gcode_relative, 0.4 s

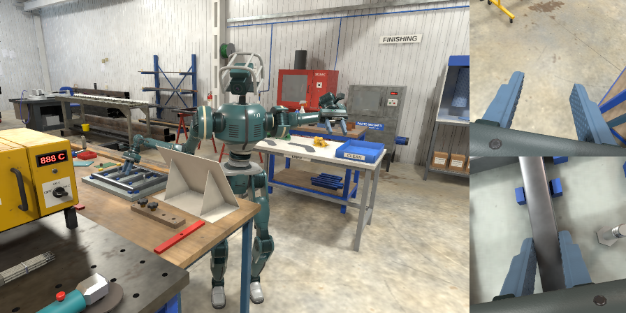R -90 -666 47, 38 -38 -84, -71 -71 0, 24. L 535 290 396, 83 -17 -53, -19 -98 2, 49. Base. Camera 1582 -345 619, -94 19 -28, 19 98 2

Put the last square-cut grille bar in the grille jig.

T1 G91 G1 X0.2 Y-0.5 Z1.1 A0.0 B0.1 C0.0 S0.2
